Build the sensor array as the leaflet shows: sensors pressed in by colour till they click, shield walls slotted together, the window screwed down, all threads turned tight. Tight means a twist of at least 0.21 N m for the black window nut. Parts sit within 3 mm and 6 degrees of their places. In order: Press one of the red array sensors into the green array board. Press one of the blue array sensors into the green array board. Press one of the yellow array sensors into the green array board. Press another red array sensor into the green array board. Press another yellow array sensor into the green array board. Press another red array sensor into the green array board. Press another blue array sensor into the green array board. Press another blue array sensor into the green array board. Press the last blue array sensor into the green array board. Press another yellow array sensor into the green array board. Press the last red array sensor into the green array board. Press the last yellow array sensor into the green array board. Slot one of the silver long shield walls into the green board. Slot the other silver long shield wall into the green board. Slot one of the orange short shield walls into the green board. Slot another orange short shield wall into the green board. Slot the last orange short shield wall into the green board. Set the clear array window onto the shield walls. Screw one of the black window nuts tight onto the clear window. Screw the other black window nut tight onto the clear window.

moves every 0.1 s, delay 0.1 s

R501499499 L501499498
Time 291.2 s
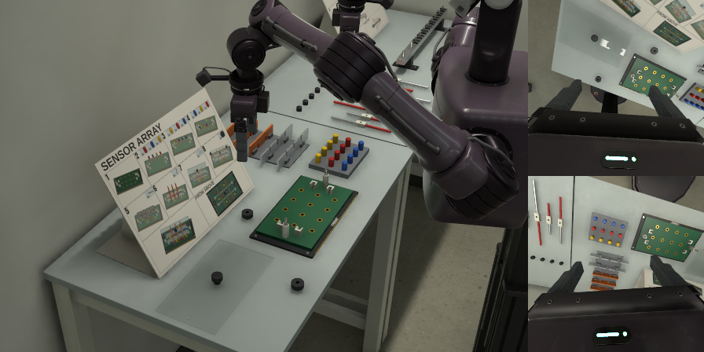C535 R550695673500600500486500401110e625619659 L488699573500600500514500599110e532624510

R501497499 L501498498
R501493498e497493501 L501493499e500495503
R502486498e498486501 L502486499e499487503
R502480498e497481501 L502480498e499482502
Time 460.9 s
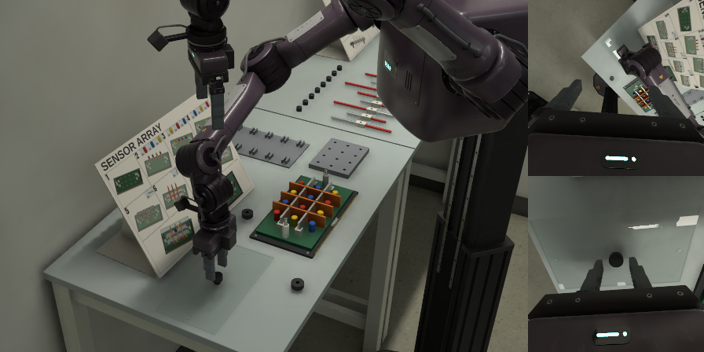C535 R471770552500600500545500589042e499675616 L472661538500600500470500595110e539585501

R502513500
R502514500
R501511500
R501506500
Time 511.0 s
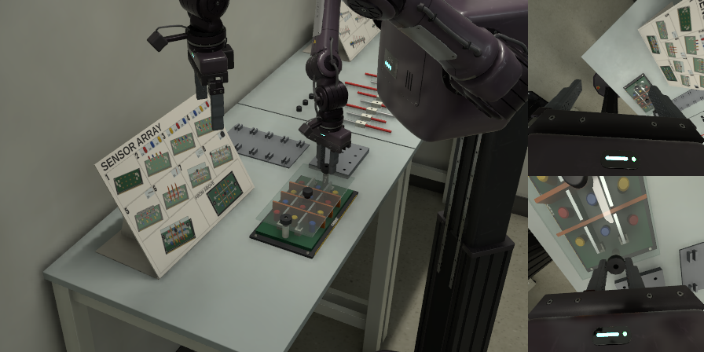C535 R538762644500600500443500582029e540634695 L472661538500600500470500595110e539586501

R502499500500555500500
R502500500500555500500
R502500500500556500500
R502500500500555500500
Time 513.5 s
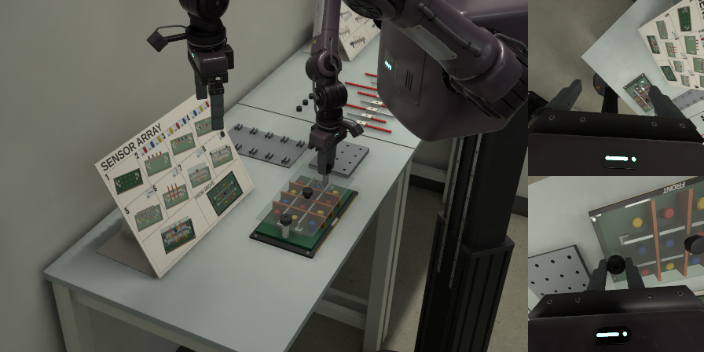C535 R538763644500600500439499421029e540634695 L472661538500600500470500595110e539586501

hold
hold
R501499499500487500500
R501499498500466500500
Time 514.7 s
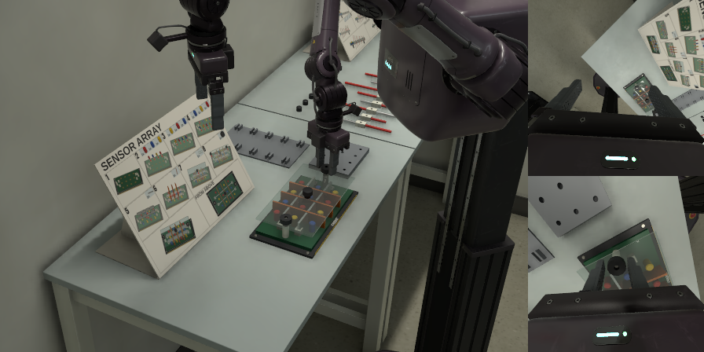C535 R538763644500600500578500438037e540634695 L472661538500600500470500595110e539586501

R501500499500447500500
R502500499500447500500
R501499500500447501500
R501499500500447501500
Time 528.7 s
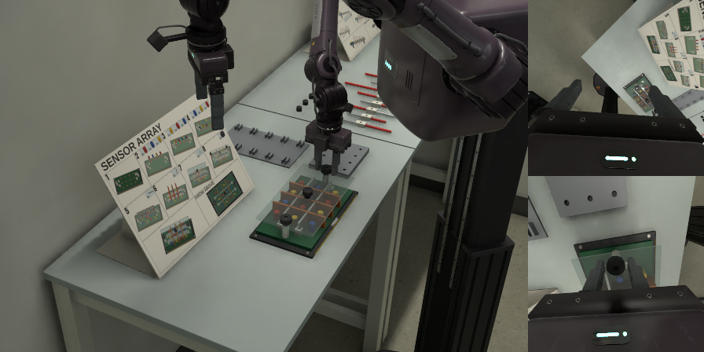C535 R538763644501600500594499467037e538635694 L472661538500600500470500595110e539586501

R501499500500443500500
R502499500500443500500
R501499500500443501500
R501500499500443501500
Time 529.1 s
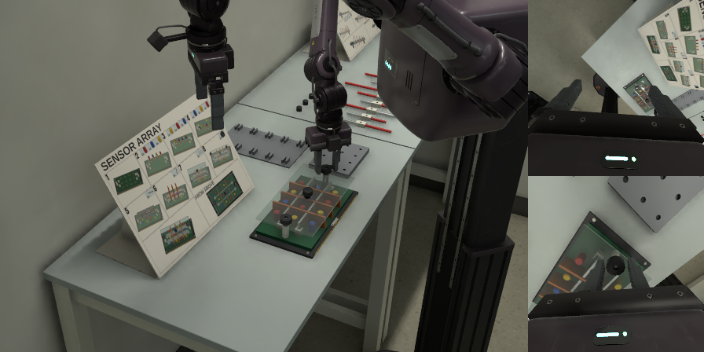C535 R538763644500600500586500551037e538634694 L472661538500600500470500595110e539586501

R501500499500443500500
R501499500500443500500
R501499500500443500500
R502499499500447500500
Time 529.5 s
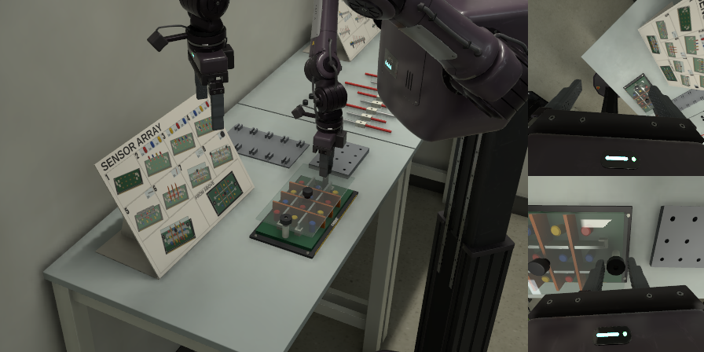C535 R538763644500600500516500599037e538634694 L472661538500600500470500595110e539586501

R502500499500467500500
hold
hold
R501499499500500501500
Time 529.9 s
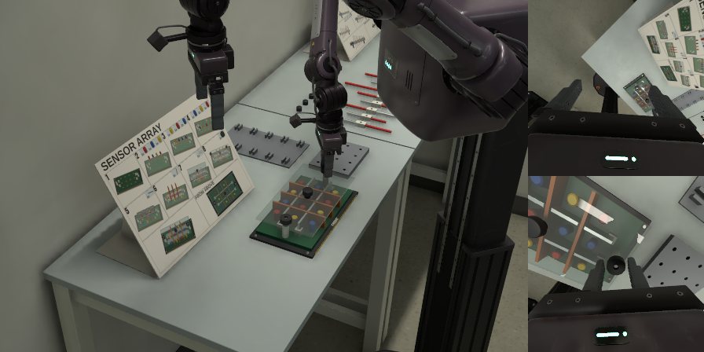C535 R538763644500600500487500599037e538635694 L472661538500600500470500595110e539586501

hold
R501499500500500500500
hold
hold
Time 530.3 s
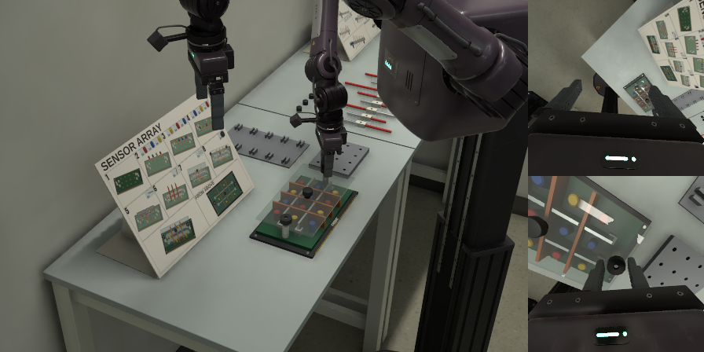C535 R538763644500600500487500599037e538634694 L472661538500600500470500595110e539586501

R502500499500500500483
hold
hold
R501499500
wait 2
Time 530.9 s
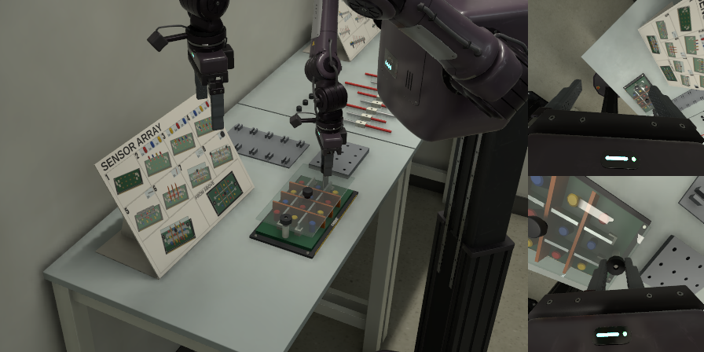C535 R538763644500600500487500599027e538635694 L472661538500600500470500595110e539586501

R501499499500504500500
R501499499500524500500
R501499499500546500504
R501499499500556500500
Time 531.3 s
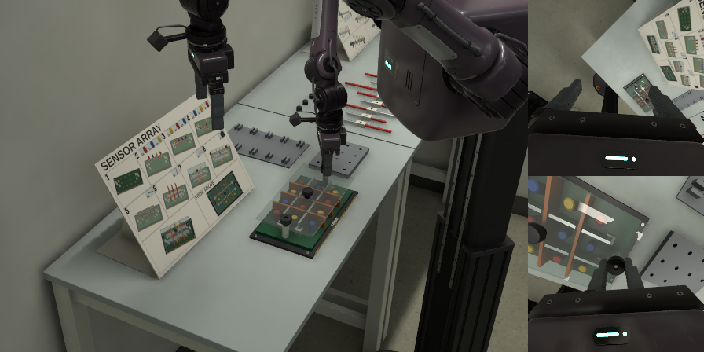C535 R538763644500600500513500599027e538635694 L472661538500600500470500595110e539586501

R501499499500557500500
R501499499500557500500
R501499500500557500500
R501499500500558500500
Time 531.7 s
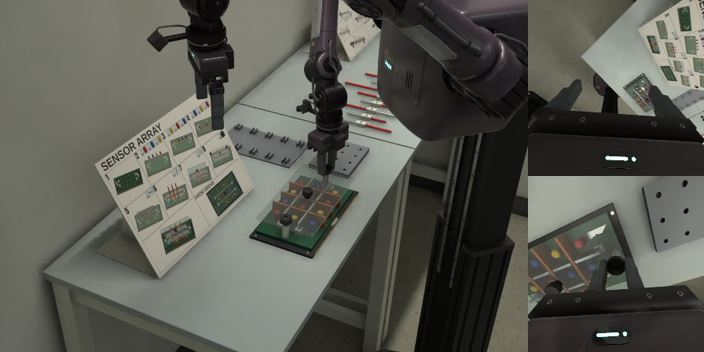C535 R538764644500600500584500555027e538635694 L472661538500600500470500595110e539586501

R501499500500558500500
R501499499500557500500
R501499499500557500500
R501499499500558500500
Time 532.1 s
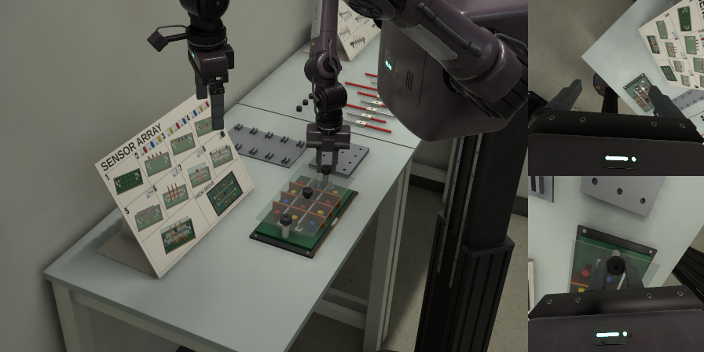C535 R538764644500600500595500470027e538635694 L472661538500600500470500595110e539586501

R501499499500558500500
R501499499500557500500
R501499499500555500500
R501499499500545500500
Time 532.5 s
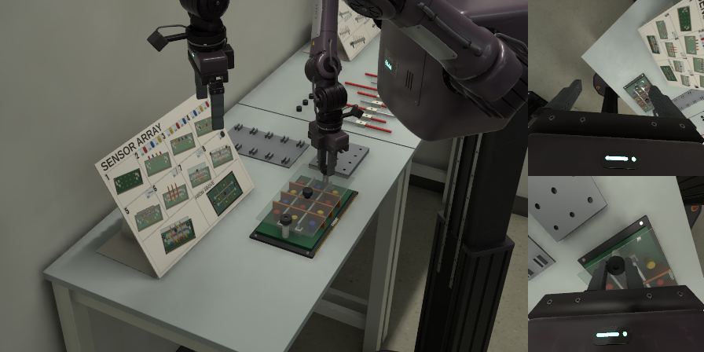C535 R538764644500600500539500408027e538635694 L472661538500600500470500595110e539586501

R501499499500533500500
R501499499500527500500
R501499499500526500500
R501499499500526500500
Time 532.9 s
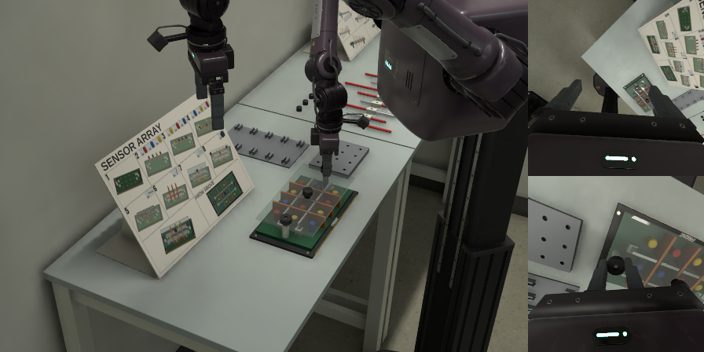C535 R538764644500600500489500401027e538635694 L472661538500600500470500595110e539586501

R501499499500526500500
R501499499500526500500
R501499499500525500500
R501499499500516500500
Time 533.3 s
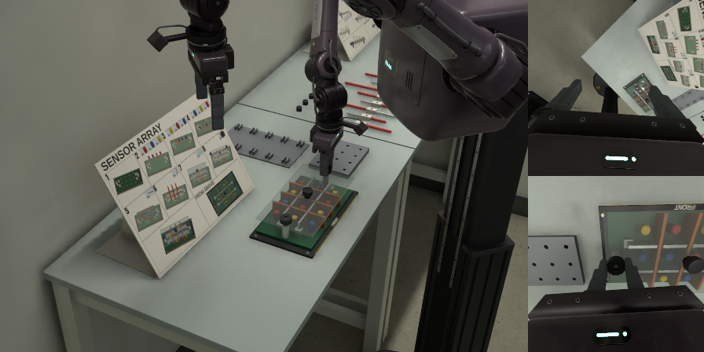C535 R538764644500600500452500412027e538635694 L472661538500600500470500595110e539586501

hold
hold
R502499499500502500510
hold
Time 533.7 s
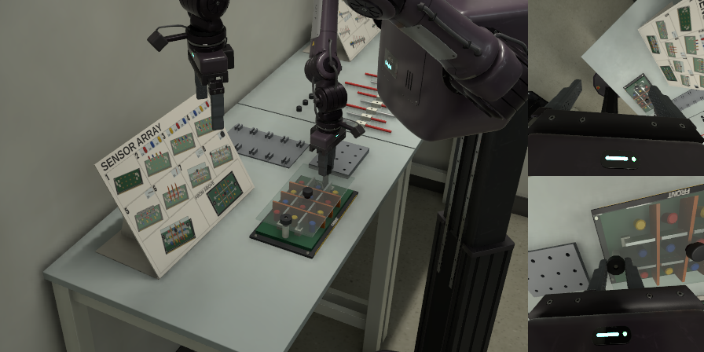C535 R538764644500600500445500417027e538635694 L472661538500600500470500595110e539586501

hold
hold
R501499500500497500500
R501499500500477500500
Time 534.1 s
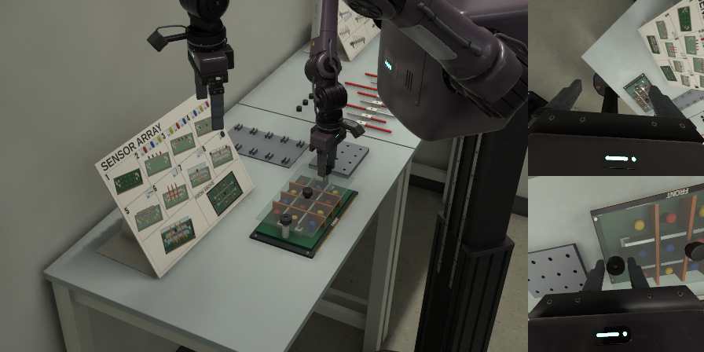C535 R538764643500600500444500417037e538635694 L472661538500600500470500595110e539586501

R501500500500457500500
R502500500500448500500
R502499500500450500500
R502499500500469500500
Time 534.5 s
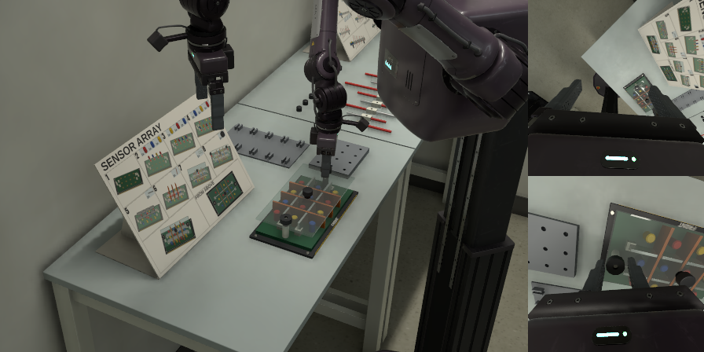C535 R538764643500600500495500400037e538635694 L472661538500600500470500595110e539586501

R501500499500489501500
R501500499
hold
R501499500500501500483
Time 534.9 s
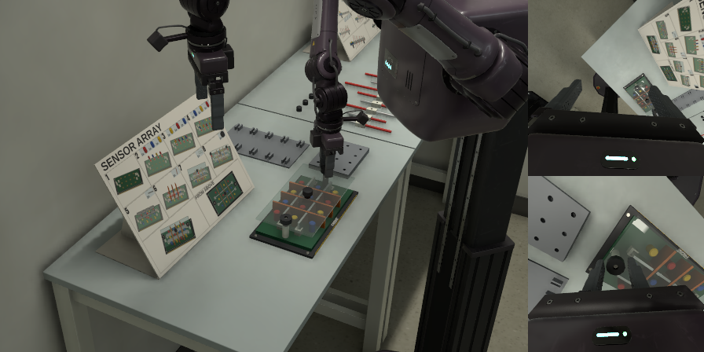C535 R538764643500600500523500403037e538635694 L472661538500600500470500595110e539586501

R501499500
R501499500500500500500
hold
hold
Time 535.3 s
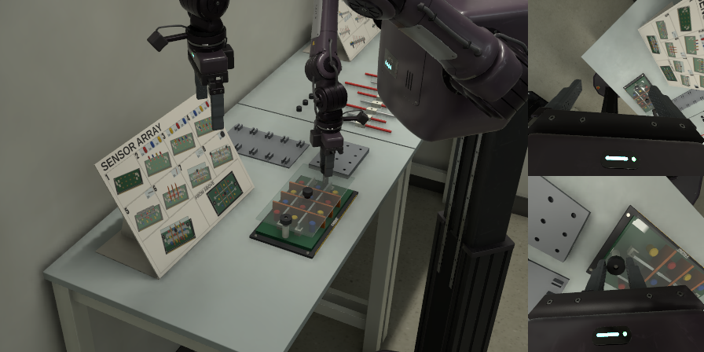C535 R538764644500600499522499403027e538634694 L472661538500600500470500595110e539586501

hold
R501499499500501500500
R501499499500510500504
R501499499500519500500
R501499499500524500500
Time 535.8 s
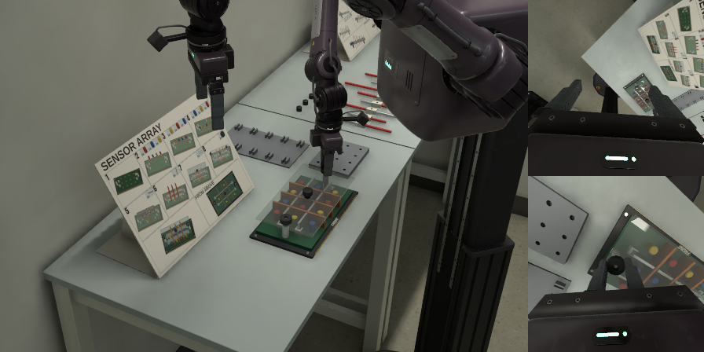C535 R538764644500600499510499400027e538634694 L472661538500600500470500595110e539586501

R502499499500523500500
R502499499500515500500
hold
hold
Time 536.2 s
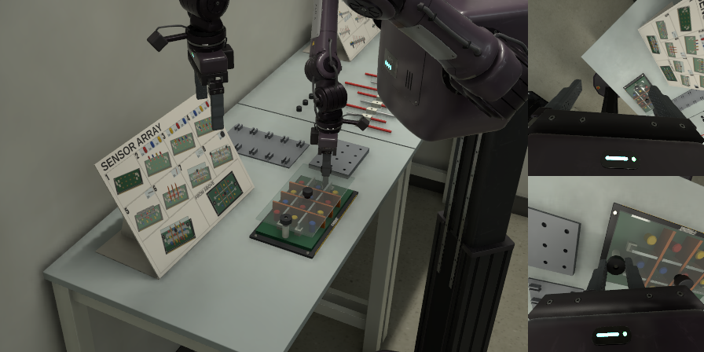C535 R538764644500600500489500401028e538634694 L472661538500600500470500595110e539586501

R502499499500502500500
hold
hold
R502499499500501500512
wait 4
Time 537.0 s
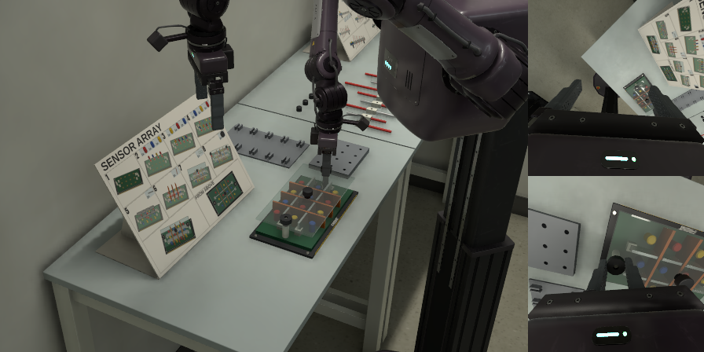C535 R538764644500600500489500401029e538634694 L472661538500600500470500595110e539586501

hold
R501494500
R501484500
R507473497
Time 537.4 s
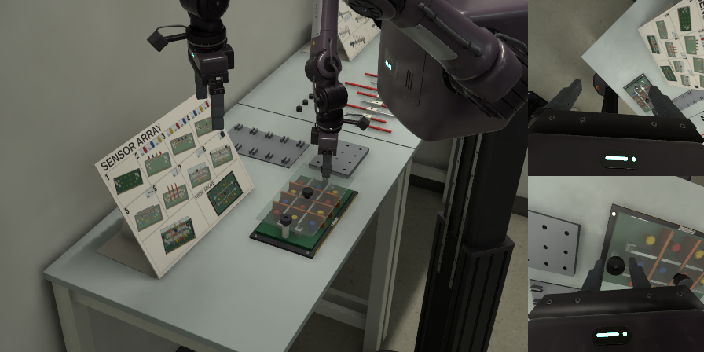C535 R538762644500600500488500401040e538631694 L472661538500600500470500595110e539586501

R517466491
R521470489
R517482491
R513491494
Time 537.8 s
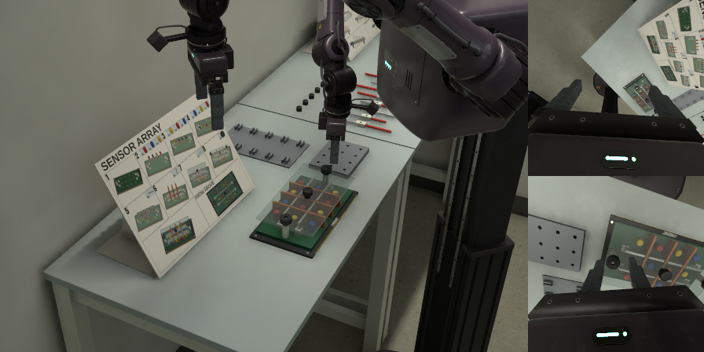C535 R544749640500600500488500401040e540622694 L472661538500600500470500595110e539586501

R510494496e505499501
R507496497e513501504
R505498498e512503503
R504499498e505503501
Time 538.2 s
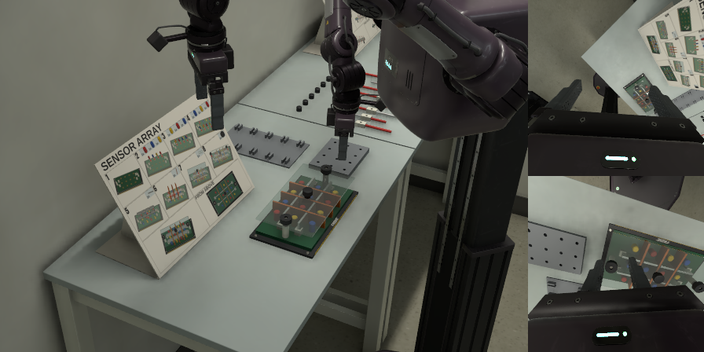C535 R548747639500600500488500401040e544622695 L472661538500600500470500595110e539586501

Re502500501
hold
hold
hold
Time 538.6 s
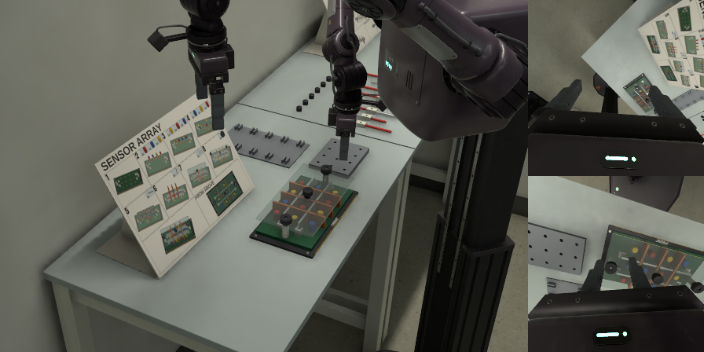C535 R548747638500600500488500401040e544622695 L472661538500600500470500595110e539586501

hold
hold
hold
hold
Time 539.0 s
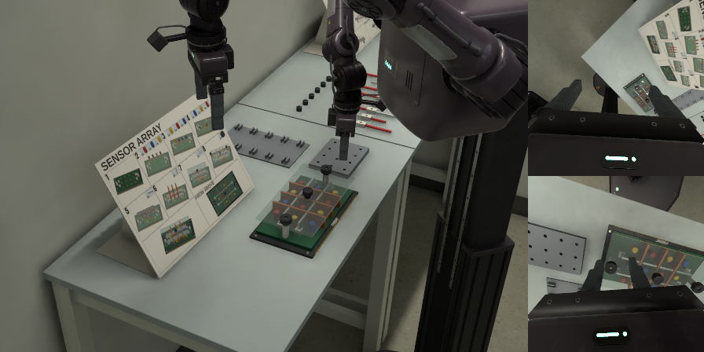C535 R548747638500600500488500401040e544622695 L472661538500600500470500595110e539586501

hold
hold
hold
hold
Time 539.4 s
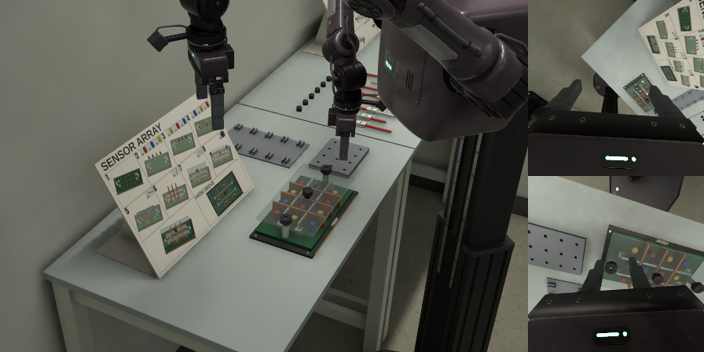C535 R548747638500600500488500401040e544622695 L472661538500600500470500595110e539586501

done
